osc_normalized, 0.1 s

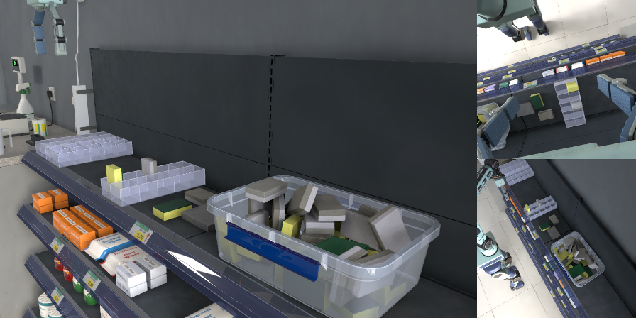R 344 200 446, 0 0 -100, 0 100 0, 138. Camera -30 -952 480, 64 72 -27, 75 -67 1

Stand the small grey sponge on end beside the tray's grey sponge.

[0.000, 0.000, 0.000, 0.001, 0.000, 0.000, -1.00]
